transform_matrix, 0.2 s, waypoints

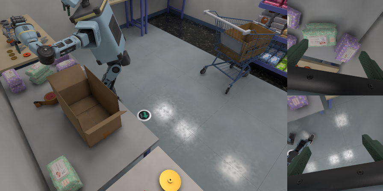R 397 -340 393, 20 1 -98, 59 -80 12, 110. L 472 344 392, 20 -1 -98, 57 81 11, 110. Base. Camera -425 1470 1098, 2 -68 -73, -100 -2 -1
right matrix: 0.781 0.591 0.200 0.397 0.602 -0.798 0.006 -0.340 0.163 0.116 -0.980 0.393; gripper: 0.110
left matrix: -0.797 0.570 0.202 0.472 0.581 0.814 -0.006 0.344 -0.168 0.112 -0.979 0.392; gripper: 0.110
base: 0.000 0.000 0.000

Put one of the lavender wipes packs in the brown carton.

right matrix: 0.781 0.591 0.200 0.396 0.602 -0.798 0.006 -0.340 0.163 0.115 -0.980 0.393
left matrix: -0.797 0.569 0.203 0.471 0.581 0.814 -0.005 0.343 -0.168 0.114 -0.979 0.393
base: 0.046 -0.031 -0.082
